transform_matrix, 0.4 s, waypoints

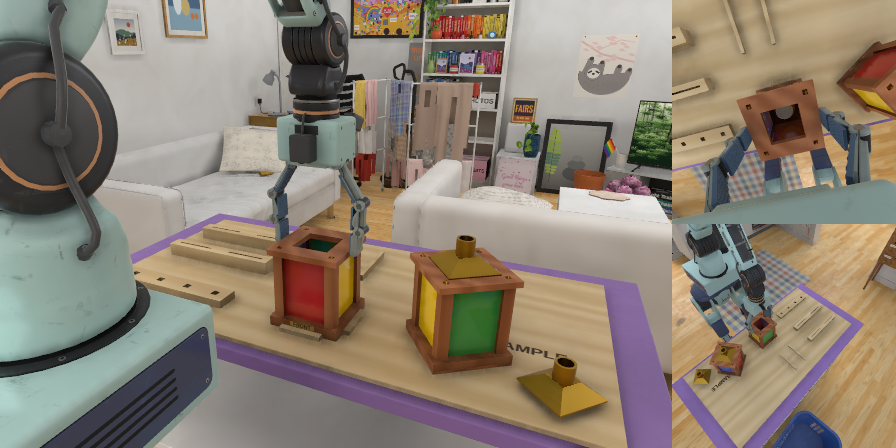R 423 -33 139, 0 0 -100, 0 -100 0, 111. Base. Camera -166 -337 406, 85 40 -34, 42 -91 0
matrix: 1.000 0.004 0.004 0.423 0.004 -1.000 0.002 -0.033 0.004 -0.002 -1.000 0.139; gripper: 0.111
base: 0.000 0.000 0.000

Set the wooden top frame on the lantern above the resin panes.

matrix: 1.000 0.004 0.004 0.423 0.004 -1.000 0.002 -0.033 0.004 -0.002 -1.000 0.138; gripper: 0.130
